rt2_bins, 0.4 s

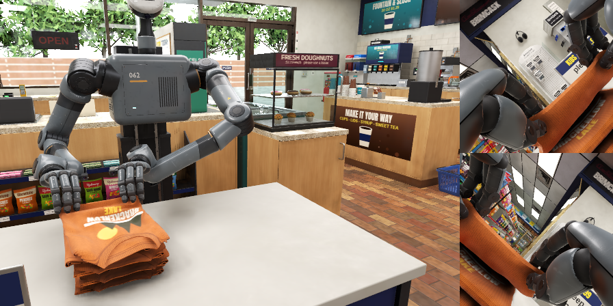R 492 -306 910, 75 5 -65, 63 20 75, 1, tips 19 44 121, 25 62 126, 6 61 126, -13 53 122. L 494 -173 910, 73 -16 -66, -61 28 -74, 0, tips 18 -44 122, 25 -61 126, 6 -59 126, -13 -50 121. Base. Camera 1287 -292 1221, -86 44 -24, 45 89 0

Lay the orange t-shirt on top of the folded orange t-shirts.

0 125 131 116 128 123 131 255 128 128 128 128 128 128 128 128 128 128 128 128 122 132 116 128 123 131 255 128 128 128 128 128 128 128 128 128 128 128 128 128 128 128
